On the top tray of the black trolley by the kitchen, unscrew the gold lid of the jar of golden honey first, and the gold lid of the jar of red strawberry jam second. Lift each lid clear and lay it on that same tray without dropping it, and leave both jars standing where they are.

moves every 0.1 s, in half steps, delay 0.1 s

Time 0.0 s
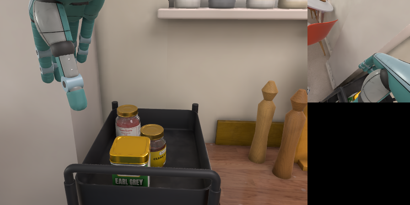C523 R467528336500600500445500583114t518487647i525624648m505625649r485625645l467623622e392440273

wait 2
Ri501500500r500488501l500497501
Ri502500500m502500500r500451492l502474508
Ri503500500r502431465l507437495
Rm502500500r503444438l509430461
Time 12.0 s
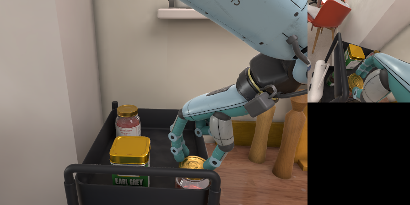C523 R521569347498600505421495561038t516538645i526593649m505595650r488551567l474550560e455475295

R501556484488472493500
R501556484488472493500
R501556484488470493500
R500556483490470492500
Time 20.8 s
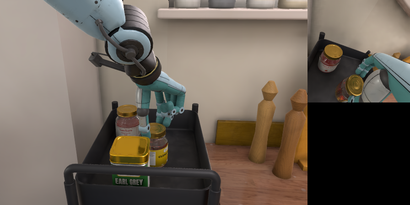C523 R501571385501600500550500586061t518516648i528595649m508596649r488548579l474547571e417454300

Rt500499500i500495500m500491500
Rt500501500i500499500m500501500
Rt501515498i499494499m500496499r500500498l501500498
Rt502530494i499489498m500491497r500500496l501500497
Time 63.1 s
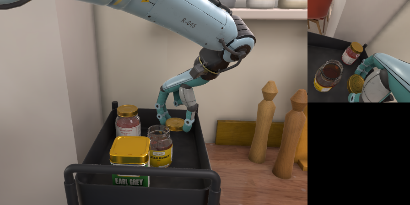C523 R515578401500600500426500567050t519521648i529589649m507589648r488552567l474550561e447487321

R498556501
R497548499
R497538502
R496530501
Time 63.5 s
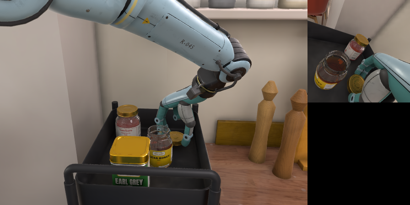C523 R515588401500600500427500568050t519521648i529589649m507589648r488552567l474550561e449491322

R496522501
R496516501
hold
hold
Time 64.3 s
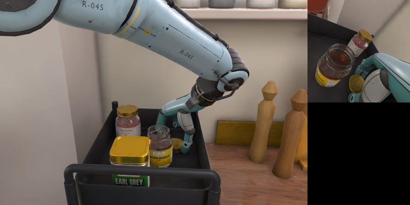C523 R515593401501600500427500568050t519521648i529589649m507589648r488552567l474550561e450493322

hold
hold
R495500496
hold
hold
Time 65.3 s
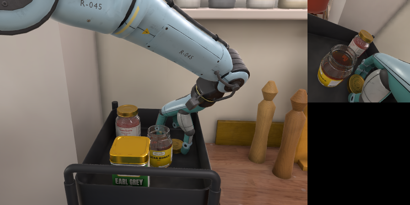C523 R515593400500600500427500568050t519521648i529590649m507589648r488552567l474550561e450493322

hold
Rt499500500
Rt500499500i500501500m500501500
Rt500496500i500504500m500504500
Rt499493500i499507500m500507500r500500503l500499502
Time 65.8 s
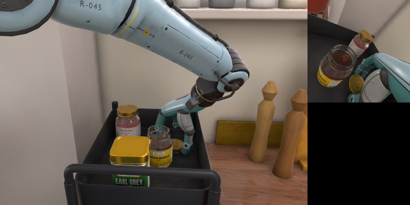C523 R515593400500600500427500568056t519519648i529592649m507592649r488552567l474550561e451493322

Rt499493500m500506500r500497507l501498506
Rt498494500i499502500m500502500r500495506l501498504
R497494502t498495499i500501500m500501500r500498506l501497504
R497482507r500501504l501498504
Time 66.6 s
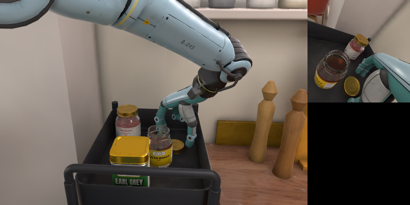C523 R515583401500600501427500568069t517512647i529599649m507599649r488548578l475546569e449489321

R491376501
R489372502499504498500
R473386506500506500500
R442414518500506500500
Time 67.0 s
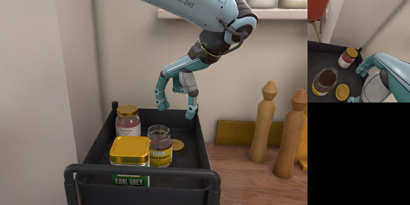C523 R515563401501600501428500569068t518513647i529599649m507599649r488547578l475546571e445483319

R407454527500506500500
R386486535
R381506535500504500500
R389514532500504500500
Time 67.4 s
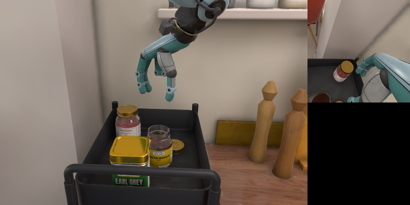C523 R499555406501600501430500572068t518513647i529599649m507599649r488547578l475546571e435473317

R405514528500506500500i500499500
R431512523
R458510517501504502500
R485510510
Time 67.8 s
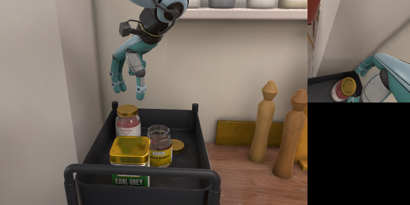C523 R482557411502600500432501574068t518513647i529598649m507599649r488547578l475546571e426469317

R507510503499502503500
hold
hold
R498500501
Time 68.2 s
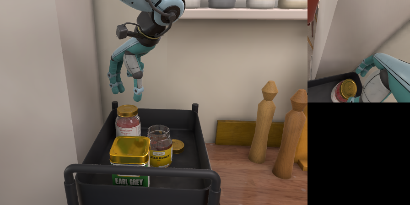C523 R482559411500600500433500574067t518513647i529598649m507599649r488547578l475546571e429472319

hold
hold
R483492500
R483492500
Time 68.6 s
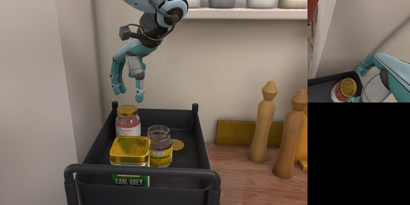C523 R482559412500600500433500574067t518513647i529598649m507599649r488547578l475546571e427471318

R484494501
R488498501
R496500501
hold
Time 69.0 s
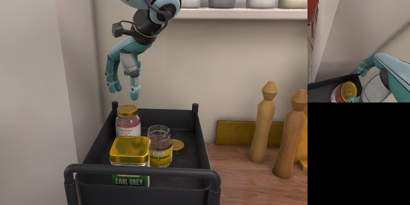C523 R479557412501600500433500574067t518513647i529598649m507599649r488547578l475546571e426470318

hold
R508504502
hold
R497502499
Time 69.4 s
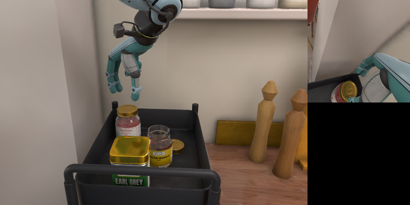C523 R480558412501600500433500574067t518513647i529598649m507599649r488547578l475546571e428471318

R496514498500500500500
R497530495
R499544496
R499550496500500500500
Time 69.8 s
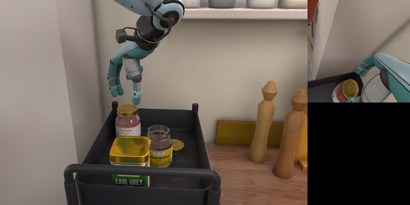C523 R481561411500600500433500574067t518513647i529598649m507599649r488547578l475546571e428471318

R499546498
R500536500
R500522500
hold
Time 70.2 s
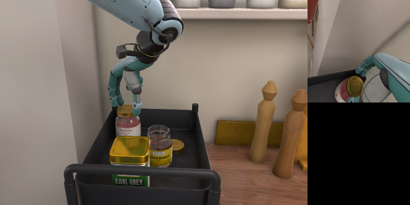C523 R480569411500600500433500574067t518513647i529598649m507599649r488547578l475546571e430475320

hold
hold
hold
hold
hold
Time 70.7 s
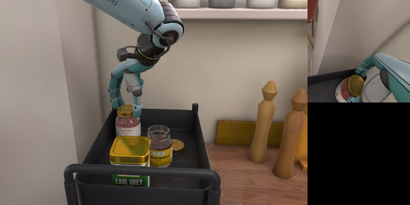C523 R481570411500600500433500574067t518513647i529598649m507599649r488547578l475546571e430475320

R500500500
R503500501
R507502500
hold
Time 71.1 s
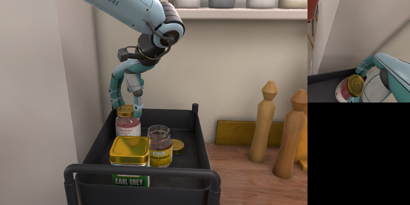C523 R481570411500600500433500574067t518513647i529598649m507599649r488547578l475546571e430475320

hold
hold
R498498501500502500500
hold
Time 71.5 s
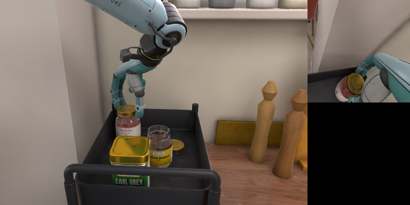C523 R482570411500600500433500574067t518513647i529598649m507599649r488547578l475546571e431475320

hold
R494498499
R492496498t500501500i500499500
Rt500505500i500496500m500496500
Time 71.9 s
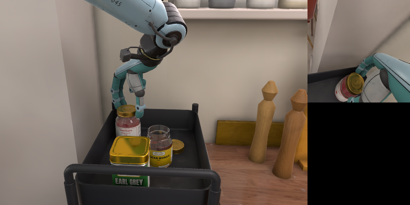C523 R482570411500600500434500575067t518513647i529598649m507599649r488547578l475546571e431475320

Rt500506500i500495500m500495500
Ri500495500
Rt500504500i499500500m500496500
Rt500504500i500501500m500496500
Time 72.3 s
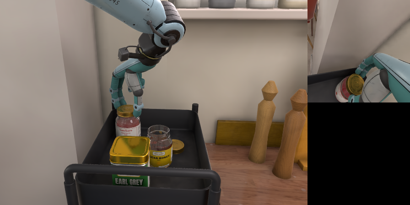C523 R482569411500600500434500575058t518518648i529594649m507594649r488547578l475546571e430474320

Rt500499500m500496500
Rt500507500i500496500
Rt501521497i499489499m500491498r500501497l500501497
Rt503534492i498483497m500485495r500500496l501500497
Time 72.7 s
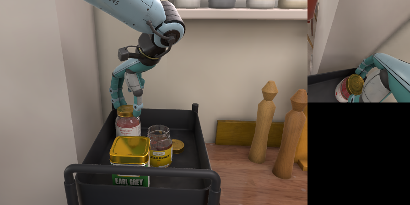C523 R482569411500600500434500575056t518519648i528594649m507592649r488547578l475546571e430475320

Rt503535491i498483497m500483495l501501497
R498494501t503536490i498480497m500482495r500500497l501501497
R498488501r500500497l501501497
R497486499r500500497l500500497
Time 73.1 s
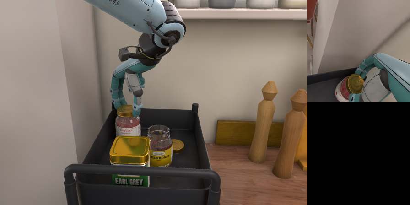C523 R482569410500600500434500575052t518522648i528593649m507591649r488548574l475548567e431475320

Rr500501497l500500497
Rr500501497
Rr500501497l500501498
hold
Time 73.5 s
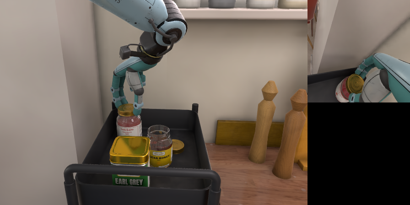C523 R482569410499600500434500575052t518522648i528592649m507591649r488548570l475548563e430474319

Rr499501498l500501498
hold
R493490500
R494474502r500502499
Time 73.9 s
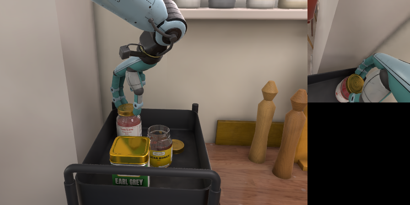C523 R482568410500600500434500575052t518522648i528592649m507591649r488549567l474549561e428473319

R496454501
R498426501
R498406501
R498388501
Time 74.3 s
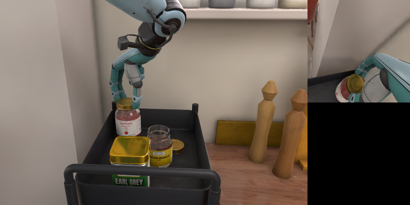C523 R482562410500600500434500575052t518522648i528592649m507591649r488551567l474549560e427471318

R502384492
R517390472
R532412444
R551446419
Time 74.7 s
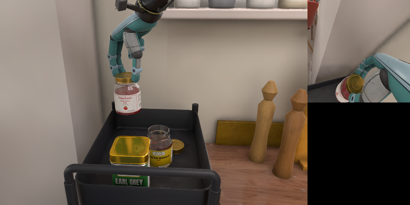C523 R483540408500600501434500575052t518522648i528592649m507591649r488551567l474549560e425465313

R563476404
R570494397
R573500394
R572502393
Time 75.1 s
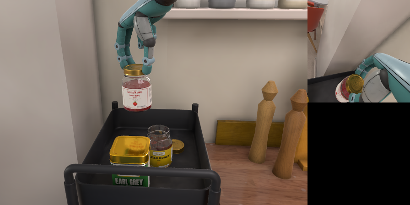C523 R491535393500600501434499575052t518522648i528592649m507591649r488551567l474549560e429464307

R565498393
R558496393
R552496395
R544504395
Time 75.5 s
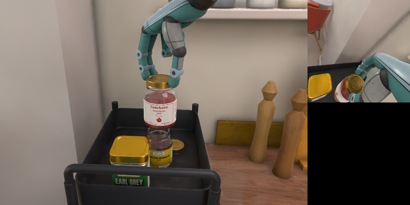C523 R506537373499600501434499575052t518522648i528592649m507591649r488551567l474549560e432463299

R535522406
R519554432
R503588462
R494606485
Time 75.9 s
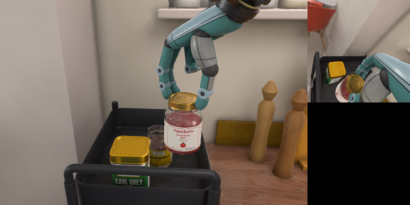C523 R515542356499600501434499575052t518522648i528592649m507591649r488551567l474549560e433462292

R492608496
R494594502
R497578502
R497554502
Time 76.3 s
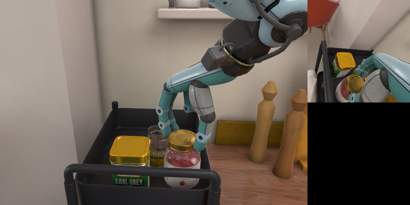C523 R515562354499600500434499575052t518522648i528592649m507591649r488551567l474549560e436466293

R496536501
R496514501
hold
hold
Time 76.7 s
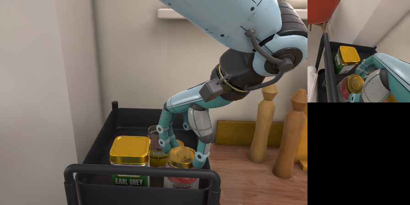C523 R515569354500600500434500575052t518522648i528592649m507591649r488551567l474549560e438469294

hold
hold
hold
R497498499
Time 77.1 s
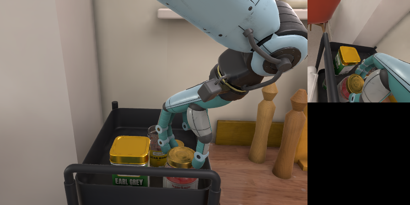C523 R515569354500600500434500575052t518522648i528592649m507591649r488551567l474549560e438469294

hold
hold
hold
R498502501t502532492i498483497m500484496
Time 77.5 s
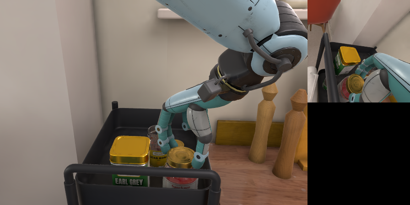C523 R515569354500600500434500575052t518522648i528592649m507591649r488551567l474549560e439469294

Rt501515498i499492499m500493499
Rt501500500i500501500m500499500
Rt501500500m500501500
Rt501500500i500501500
